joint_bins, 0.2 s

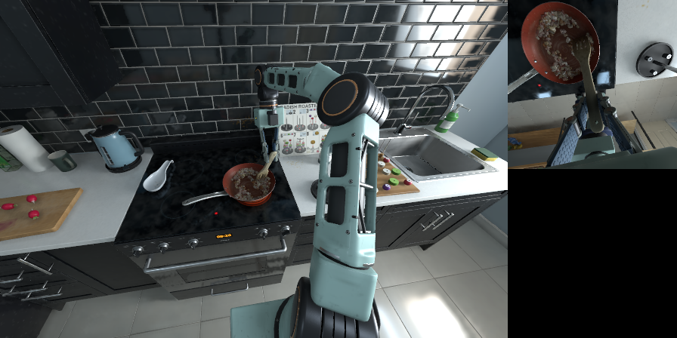R joints 26 45 47 67 -28 98 9, 539 -22 242, -31 -4 -95, 14 -99 -1, 23. Torso joints 442. Base. Camera 3 123 670, 74 -11 -67, -14 -99 0

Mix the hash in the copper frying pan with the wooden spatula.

131 124 128 134 131 137 123 0 128 128 128 128
